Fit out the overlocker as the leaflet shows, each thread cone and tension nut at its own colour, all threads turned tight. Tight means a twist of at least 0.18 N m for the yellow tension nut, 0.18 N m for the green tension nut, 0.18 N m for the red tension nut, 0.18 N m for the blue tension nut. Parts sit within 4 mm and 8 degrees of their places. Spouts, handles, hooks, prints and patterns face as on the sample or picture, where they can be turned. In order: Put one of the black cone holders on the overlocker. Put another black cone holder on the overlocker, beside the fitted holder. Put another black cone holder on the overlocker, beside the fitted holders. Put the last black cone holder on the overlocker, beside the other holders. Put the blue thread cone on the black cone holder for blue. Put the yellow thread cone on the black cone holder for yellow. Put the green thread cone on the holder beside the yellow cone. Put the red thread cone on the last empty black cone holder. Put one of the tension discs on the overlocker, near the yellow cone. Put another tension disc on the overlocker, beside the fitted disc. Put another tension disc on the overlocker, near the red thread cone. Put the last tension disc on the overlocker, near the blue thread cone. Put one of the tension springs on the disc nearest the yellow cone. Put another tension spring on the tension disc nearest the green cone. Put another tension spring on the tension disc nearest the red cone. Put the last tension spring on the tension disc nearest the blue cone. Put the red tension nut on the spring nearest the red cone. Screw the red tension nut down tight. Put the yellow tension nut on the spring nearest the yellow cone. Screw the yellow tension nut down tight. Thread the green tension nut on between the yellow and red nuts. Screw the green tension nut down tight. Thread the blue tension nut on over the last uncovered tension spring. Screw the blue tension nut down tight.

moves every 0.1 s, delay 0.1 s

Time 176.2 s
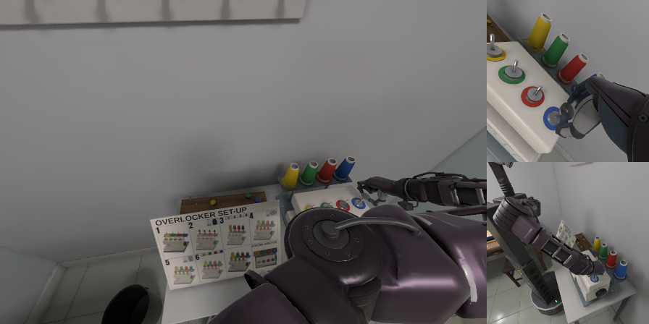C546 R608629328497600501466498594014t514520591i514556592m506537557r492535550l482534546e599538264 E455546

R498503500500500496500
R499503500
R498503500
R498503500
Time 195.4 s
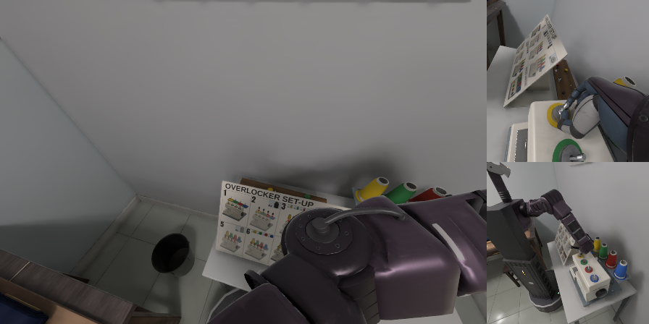C546 R610625294477596485439497579003t515526591i516546592m506537556r492535550l482534545e598534269 E455546

hold
R499500500
Rt500502499i500498499
R498500500500499500500t500501500i500499500
R498499500500498500500t500498500i500502500
R498499500500498500500t500495501i500504500
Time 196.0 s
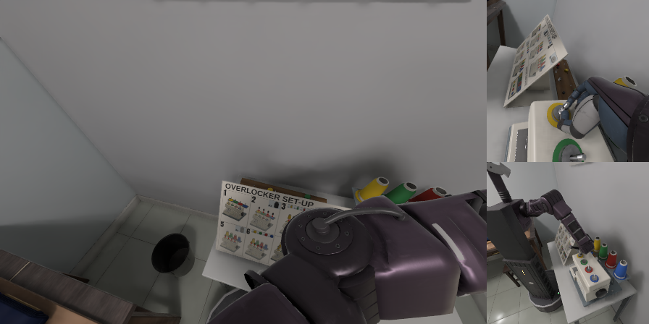C546 R610625294476596485438497578004t515525591i516547593m506537556r492535550l482534545e598534269 E455546

R499499500500498500500t499489499i499514499m500500502r500500501l500500501
R499499500500498500500t499488500i498517499m500500504r500499502
R498495500500500500500t499493500i498513499m500500505r500498503l500500502
R497487502500503499500t499498500r500498503l500500502
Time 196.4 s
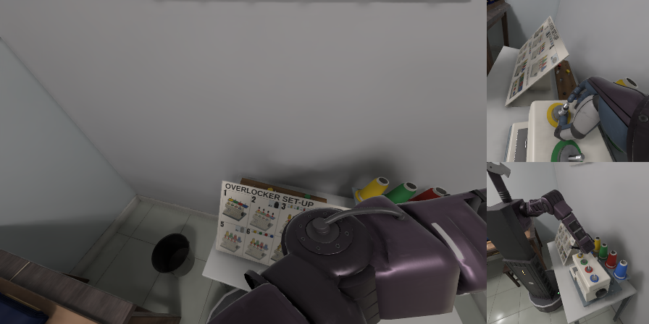C546 R610625294477596485436497577023t514514591i514563592m506536559r492534552l482534547e598534269 E455546

R496478507500505499500m499500503
R494473514501505498500t500501500r500500502l500500501
R492472526501506498500r500501502l501499502
R489472540500507496500t500501500i500499500
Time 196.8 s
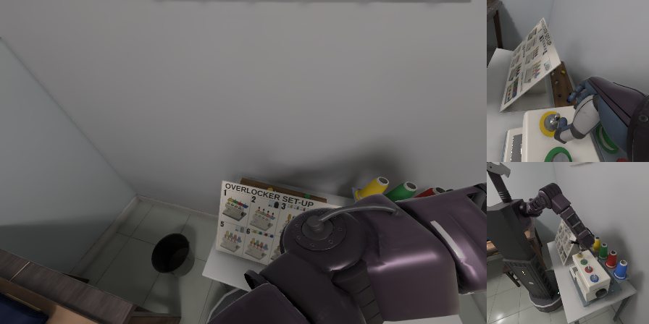C546 R609615301478597487443498582023t514514591i513564591m505536562r492533555l482533549e595525270 E455546

R489475552500509495500
R490478558499509494500l500500501
R492482561499510494500
R494485561499510494500
